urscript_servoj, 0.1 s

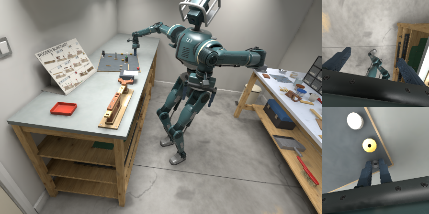R joints 67 93 -102 49 -64 65 -20, 219 -760 21, 1 0 -100, -50 -87 -1, 17. L joints 9 107 -4 93 -73 95 -133, 353 535 268, -1 0 -100, 71 -71 -1, 110. Torso joints 429. Base. Camera 826 1043 690, -40 -71 -58, -90 42 10
servoj([1.1699, 1.6208, -1.7856, 0.8576, -1.1110, 1.1300, -0.3498]) # right
rq_move(214) # right
servoj([0.1598, 1.8708, -0.0678, 1.6277, -1.2729, 1.6578, -2.3229]) # left
rq_move(0) # left
set_torso([0.429])
set_base([0.000, 0.000, 0.0000])

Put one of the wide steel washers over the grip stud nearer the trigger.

servoj([1.1760, 1.6289, -1.7732, 0.8658, -1.1273, 1.1415, -0.3435]) # right
rq_move(255) # right
servoj([0.1609, 1.8704, -0.0689, 1.6278, -1.2732, 1.6578, -2.3230]) # left
set_base([0.000, 0.000, 0.0001])
